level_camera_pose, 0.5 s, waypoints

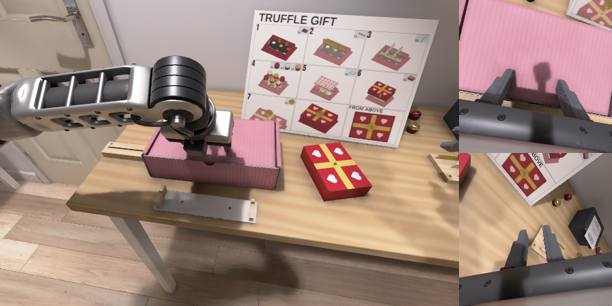R 416 262 302, 21 70 68, 56 -66 50, 24. L -44 308 337, 7 86 50, 99 0 -13, 69. Base. Head 9 45. Camera 1198, 0 70 71, 100 0 0
R604565325521570568556434550024 L489577334507586550599500487069 B500500500 E500500

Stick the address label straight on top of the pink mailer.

R635565331523567571530426560027 L473567334511586550598500479069
